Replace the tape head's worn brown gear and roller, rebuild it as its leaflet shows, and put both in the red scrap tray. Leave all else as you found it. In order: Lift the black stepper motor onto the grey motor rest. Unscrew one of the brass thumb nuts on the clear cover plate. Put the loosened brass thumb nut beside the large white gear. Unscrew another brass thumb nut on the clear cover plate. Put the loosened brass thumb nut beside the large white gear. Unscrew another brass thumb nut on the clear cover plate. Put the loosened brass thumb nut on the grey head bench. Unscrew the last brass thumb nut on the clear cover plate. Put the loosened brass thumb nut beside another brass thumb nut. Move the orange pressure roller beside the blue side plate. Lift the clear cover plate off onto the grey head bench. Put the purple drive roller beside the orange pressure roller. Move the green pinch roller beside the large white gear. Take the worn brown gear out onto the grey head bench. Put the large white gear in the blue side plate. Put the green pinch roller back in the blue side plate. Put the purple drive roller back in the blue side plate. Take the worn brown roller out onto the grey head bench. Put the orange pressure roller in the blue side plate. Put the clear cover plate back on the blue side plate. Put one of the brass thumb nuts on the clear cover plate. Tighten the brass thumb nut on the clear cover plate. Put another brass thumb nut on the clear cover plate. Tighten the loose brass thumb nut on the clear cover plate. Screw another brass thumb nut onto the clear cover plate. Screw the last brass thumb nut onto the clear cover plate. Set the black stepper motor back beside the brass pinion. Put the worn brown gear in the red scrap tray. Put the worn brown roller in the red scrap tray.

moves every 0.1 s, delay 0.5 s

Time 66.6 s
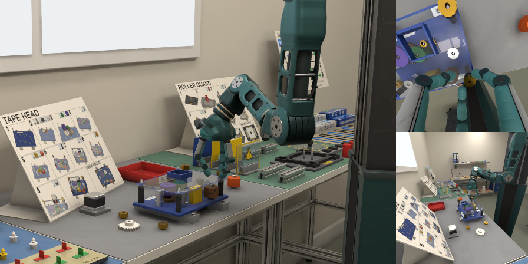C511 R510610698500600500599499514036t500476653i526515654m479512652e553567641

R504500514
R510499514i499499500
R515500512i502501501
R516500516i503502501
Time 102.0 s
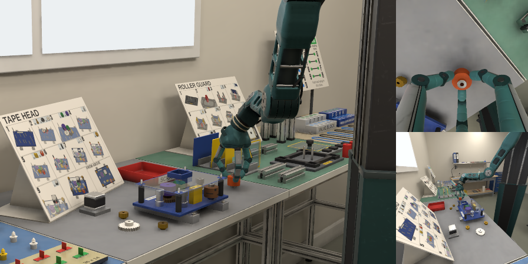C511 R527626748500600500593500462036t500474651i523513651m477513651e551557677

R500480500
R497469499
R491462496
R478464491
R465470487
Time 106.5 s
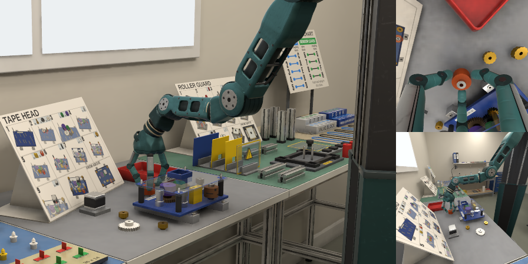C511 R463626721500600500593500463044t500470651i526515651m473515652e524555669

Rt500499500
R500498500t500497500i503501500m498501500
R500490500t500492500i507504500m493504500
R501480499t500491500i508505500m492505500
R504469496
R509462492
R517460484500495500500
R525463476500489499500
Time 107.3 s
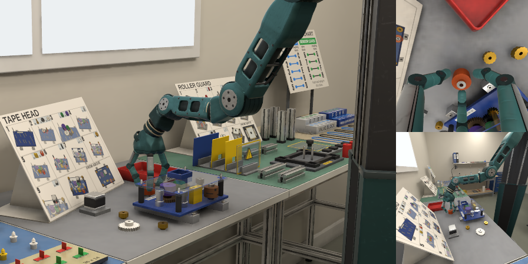C511 R462626721500600500593500463051t500466652i529517652m471517653e524555669

R531468470499487499500
R533472468499487499500
R530482471499487499500
R525493475499487499500
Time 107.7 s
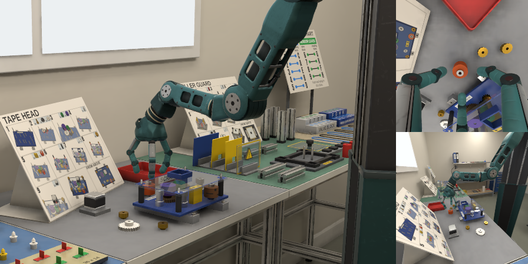C511 R464614720499600500593501463069t500457652i537521652m463521653e527557666

R518508482
R512520488499497500500
R506527494
R502527498
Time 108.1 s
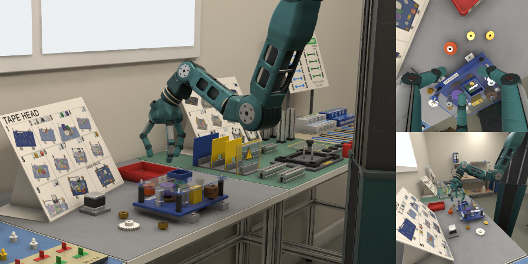C511 R477600709499600501598501479069t500457652i537522652m463521653e536562658

R500520500
R500513500
R500506500
hold
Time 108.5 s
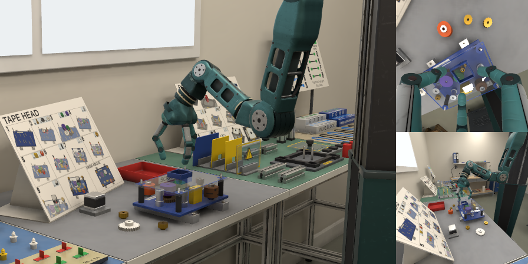C511 R485602701500600500600500490069t500457652i537522652m463521653e543565651

R500500500
hold
Rt500503500i498499500m503498500
Rt500508500i493496500m508496500
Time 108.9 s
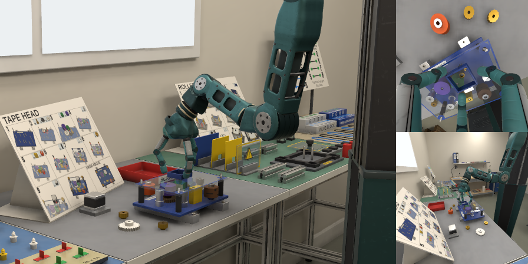C511 R486611701500600500600500490069t500457652i537522652m463521653e545565649

Rt500512500i490494500m511494500
Rt500508500i493496500m506496500
Rt500506498i493496498m510494497
Rt500516494i483490492m523487490
Rt500526488i472484484m534481481
hold
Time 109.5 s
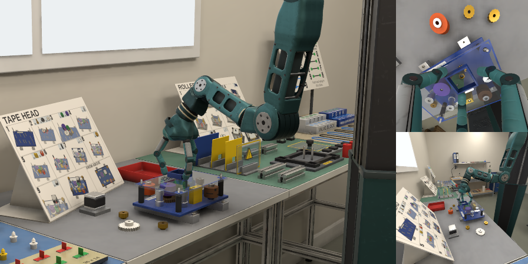C511 R486611701500600500600500490063t500460653i535520652m466520653e545565649

Ri475486486
Rt500525490i476486488
hold
hold
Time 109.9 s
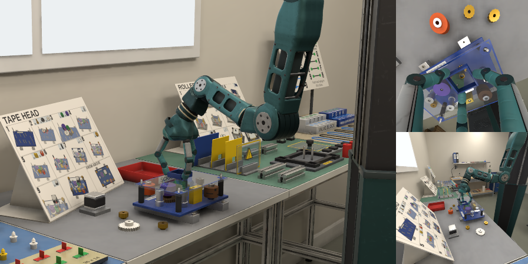C511 R486611701500600500600500490052t500464653i527516651m469518653e545565649

R500489500
R500478500
R501466502
R504460507
R510464520
R517475534
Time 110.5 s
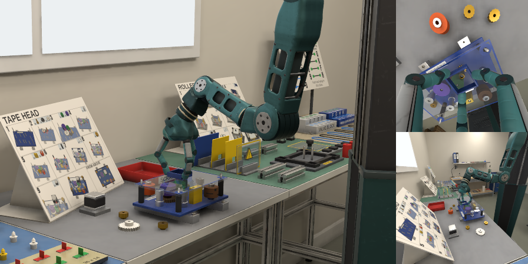C511 R486611701500600500600500490050t500465652i526515650m469518652e545565649

R523490545
R526501550
R530507549m532480482
R534507546m532480482
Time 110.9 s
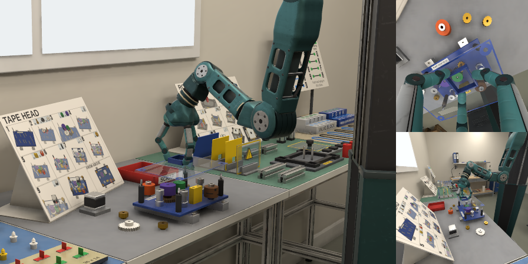C511 R486599702499600500600501490050t500465652i526515650m469518652e543565652

R539507541m532480482
R543508536m532480482
R544509529m532480482
R541509524500500499500m532480482
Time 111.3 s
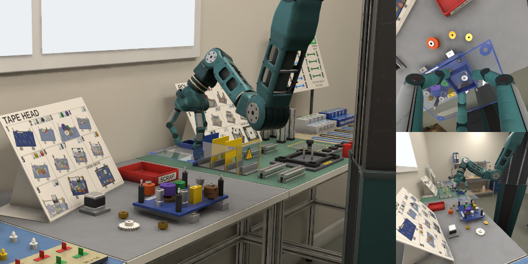C511 R494594719500600500600500490050t500465652i526515650m469518652e541561664

R533512518m532479482
R524516512m532479482
R516518508i476487489m532479482
R510519505m532479482
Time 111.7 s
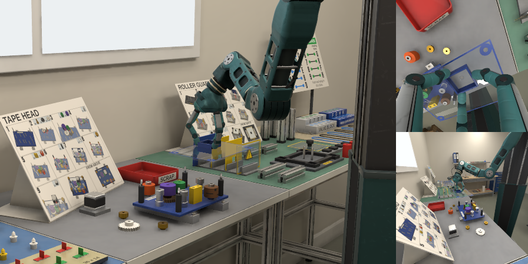C511 R509597738499600500600501490050t500465652i526515650m469518652e544557675

R506521503m532479482
R503523501m532479482
R501523500m531479482
R500522499m531479482
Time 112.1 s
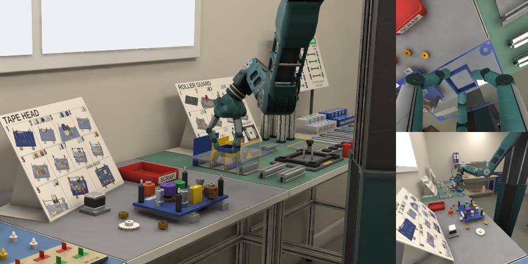C511 R523603747500600500600500490050t500465652i526515650m469518652e549555680

R500522499m531479482
R500522500m531479482
R500522500m531478482
R500521500i477487489m531478482
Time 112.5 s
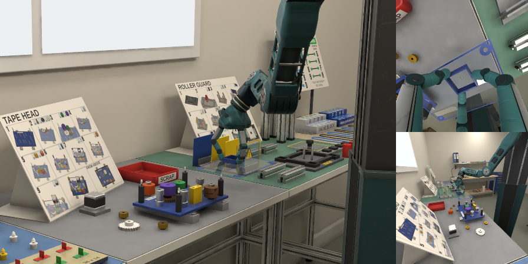C511 R526612749500600500600500490050t500465652i526515650m469518652e551554681

R500517500m531478481
R500511500m531478481
R500505499m531478481
Rm531478482
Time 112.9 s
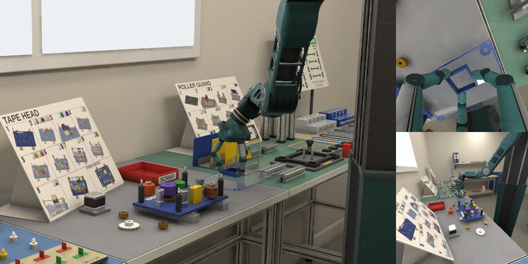C511 R526622748500600500600500490050t500465652i526515650m469518652e550554682

Rm531478482
Rm531478482
R500500500t500519493i482490493m524483488
Rt500507498i494496498m509494497
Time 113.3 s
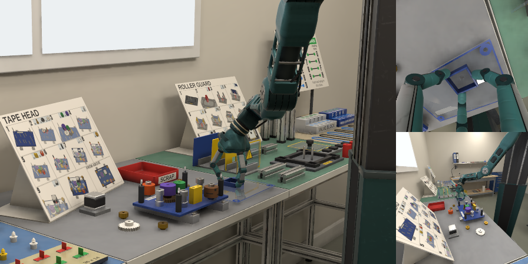C511 R526630749500600500600500490050t500465652i526515650m469518652e550553684

R500498500t500499500i501500500m500500501
R500498500t500499500m499500500
Rt500499500i501501500m499500500
Rt500499500i502501500m499501500
Rt500495500i507504500m496502499
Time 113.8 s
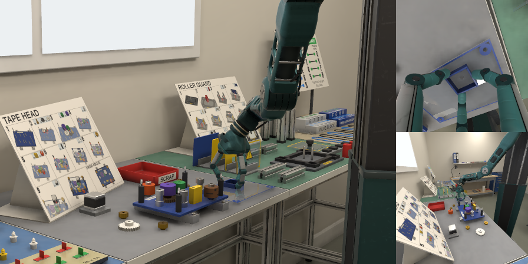C511 R526630748500600500600500490051t500465652i526515651m469518652e550553684

Rt500491500i509505501m493504499
R500499500t500501501i500500502m502499500
R500491500
R500481499t500505500i496498500m504498500
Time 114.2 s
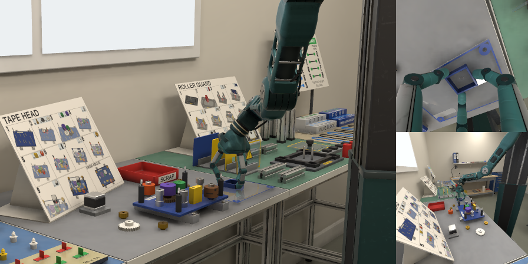C511 R526630749500600500600500490056t500462652i528516651m467519653e550553684

R498469497t500505500i498499500m504497500
R494462492500499500500t500507498i492495497m508496498
R485463482500495500500t500501500i499500500m501499500
R476470471499490500500t500505499i494496498m507496498
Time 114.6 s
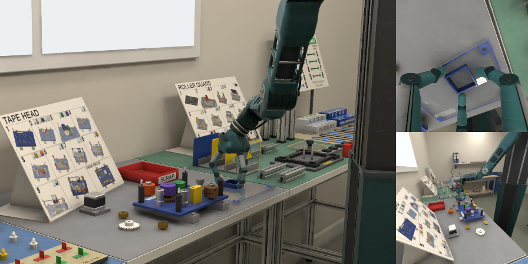C511 R526629749500600500600500490065t500458653i533519653m464521652e550553684

R468479462499487500500t500499501i503502501m499501501
R464487458500486500500
R463491456499486500500
R463491456499486500500
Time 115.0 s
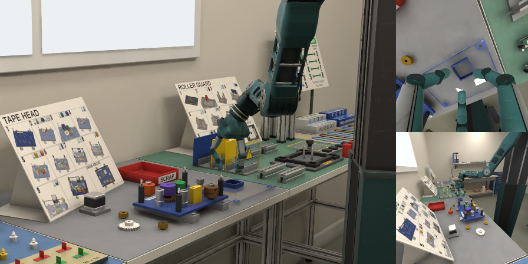C511 R524616747500600501600500492049t500466652i527516651m471517652e550555680

R463491456499486500500
R463492456499487500500
R463492457499487501500
R463491457499486501500
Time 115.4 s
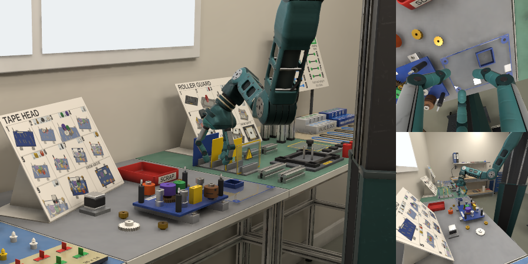C511 R512608730500600501600500510051t500465652i529517652m471517652e547560670

R464492458499486501500
R466494460500487500500
R472501466500489500500
R478510474499491501500
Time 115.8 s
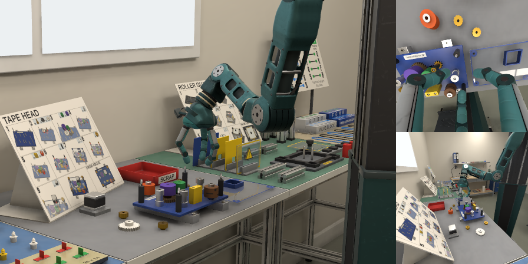C511 R497604711501600500596499529052t500465653i530517652m470517653e544563661

R486520483499494501500
R492526490
R496528495
R499527499
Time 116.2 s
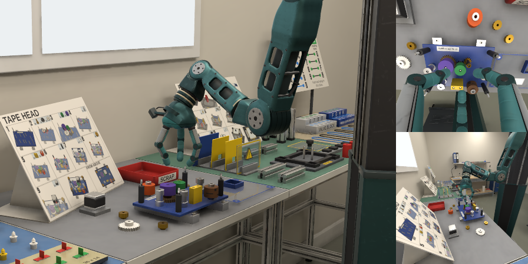C511 R483601693501600501588499547052t500465653i530517652m470517653e541564655

R500521500
R500514500
R500507500
hold
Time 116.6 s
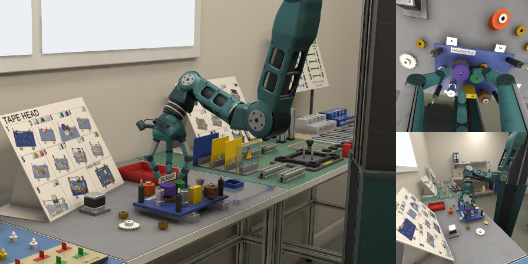C511 R478610686500600500585500553052t500465653i530517652m470517653e540564652

hold
hold
Rt500505500i496498500m505497500
Rt500511500i491495500m509495500
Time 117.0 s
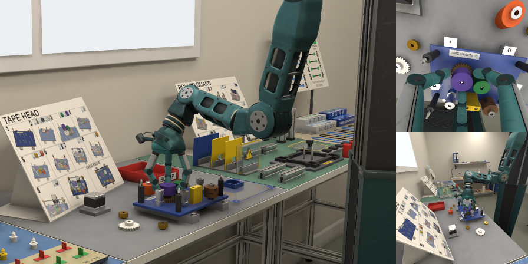C511 R478618686500600500585500553052t500465653i530517652m470517653e541565651

Rt500503499i497498499m503498499
Rt500506498i492496498m508496497
Rt500509496i489494495m512493495
Rt500511497i487493495m513492495
hold
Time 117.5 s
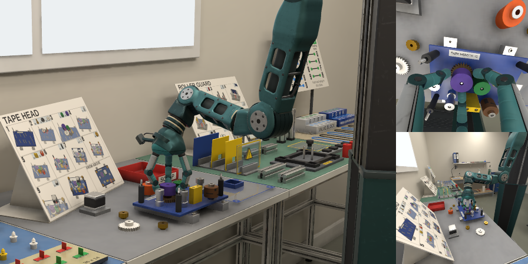C511 R478618686500600500585500553047t500468653i528516652m472516653e541565651

Rt500509497
hold
hold
R500491500
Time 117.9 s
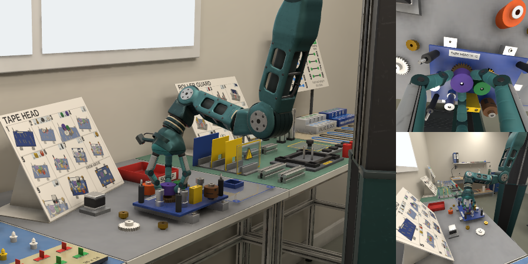C511 R478618686500600500585500553038t500472652i524514652m477514652e541565650

R500481500
R500470500
R499464500
R496464503
R491471506500501499500
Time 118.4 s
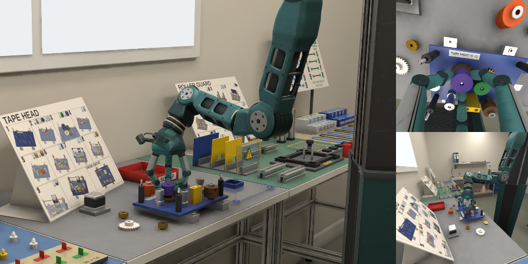C511 R478618686500600500585500553038t500472652i524514652m477513652e541565650

R485486510500506499500
R479501515500511500500
R474518519499514500500
R470528522500515500500
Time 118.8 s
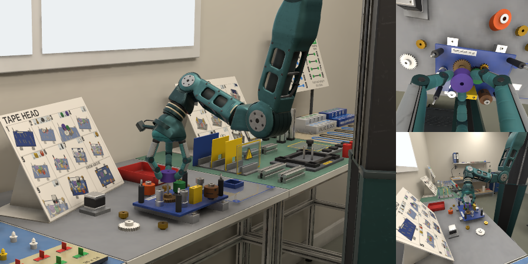C511 R478607686500600500585500553038t500472652i524514652m477513652e540564651

R468532522500515500500
R468532522501514501500
R472530519501513501500
R478528516501511501500
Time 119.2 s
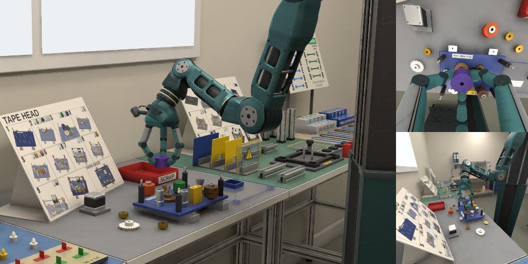C511 R472600690500600500589500546038t500472652i524514652m477513652e535562656

R485524511501508501500
R490522507501505501500
R494521504
R496520503
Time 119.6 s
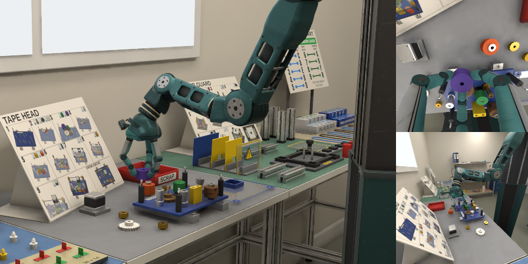C511 R459613698501600499596499527038t500472652i524514652m477513652e526558661

R498516502
R499510501
R500505500
hold
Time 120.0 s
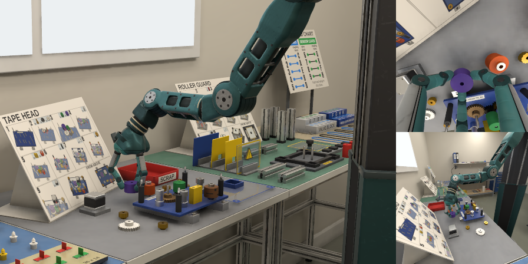C511 R452623703501600499599499515038t500472652i524514652m477513652e519554666

Ri489492495m511492495
hold
Rt500507498i492494497m508494497
Rt500502499i497498499m503498499
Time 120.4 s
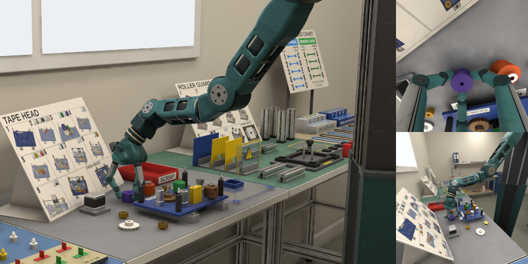C511 R450630704500600500599500514038t500472652i524514652m477513652e517551668

Rt500499500i501500500m499500500
Rt500499500i501501500
Rt500498500i501501500m499501500
Rt500498500i502501500m498501500
Rt500495500i505503500m495503500
